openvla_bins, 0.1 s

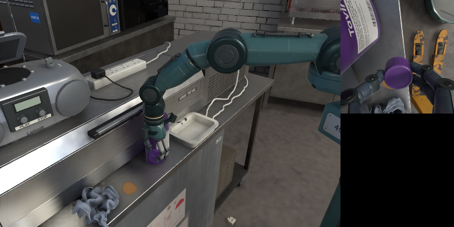R -48 128 882, 0 85 52, 72 36 -59, 30, tips 0 -22 122, 10 23 123, -10 22 123. Camera 670, 0 -85 -52

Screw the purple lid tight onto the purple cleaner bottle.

129 113 119 128 132 130 37 128 128 128 128 128 128 128 128 128
